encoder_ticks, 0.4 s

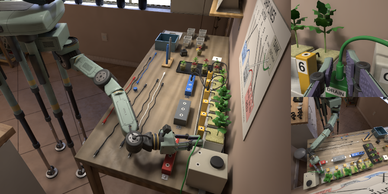R joints 44 94 121 34 153 73 -103, 835 -608 86, 100 -1 -5, -1 -100 2, 21. Torso joints 586. Base. Camera 610 -1104 724, 4 78 -63, 100 -6 -1
2554,3119,3419,2433,3784,2881,871,21,586,0,0,2048

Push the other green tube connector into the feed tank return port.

2523,3153,3414,2542,3780,2945,851,21,586,0,0,2048
